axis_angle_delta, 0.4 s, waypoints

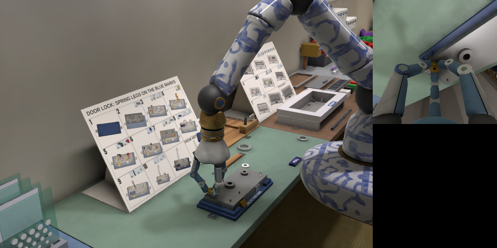R 426 238 874, 0 0 -100, -97 -23 0, 16, tips 0 -16 146, 13 7 146, -14 8 146. Base. Camera 71 1113 1426, 41 -84 -36, -90 -43 -2

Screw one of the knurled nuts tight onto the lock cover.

position: 0.0 0.0 -0.2; rotation: 0.00 -0.02 -1.00 5.5; gripper: 0.1; thumb: 0.0 0.9 -0.5; index: -1.2 -0.5 -0.6; middle: 1.2 -0.7 -0.7
base: 0.0 0.0 0.0
